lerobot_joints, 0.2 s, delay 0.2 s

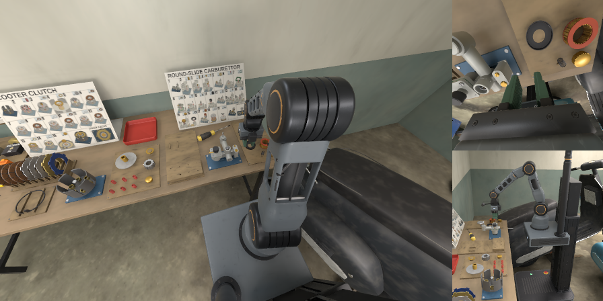R joints 14 12 122 1 46 -5, 418 -85 97, 0 1 -100, -17 -99 -1, 25. Torso joints 459. Base. Head -17 54. Camera 10 145 650, 57 -17 -80, -29 -96 0
{"j1.pos": 13.9, "j2.pos": 12.3, "j3.pos": 121.9, "j4.pos": 1.0, "j5.pos": 46.0, "j6.pos": -5.0, "grip.pos": 27, "t1.pos": 459.5, "forward.pos": 0.0, "left.pos": 0.0, "turn_left.pos": 0.0, "pan.pos": -16.9, "tilt.pos": 53.5}

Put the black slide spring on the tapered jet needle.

{"j1.pos": 26.0, "j2.pos": 18.1, "j3.pos": 121.4, "j4.pos": 0.5, "j5.pos": 40.3, "j6.pos": -10.4, "grip.pos": 27, "t1.pos": 459.5, "forward.pos": -0.1, "left.pos": 0.0, "turn_left.pos": 0.0, "pan.pos": -16.9, "tilt.pos": 53.5}
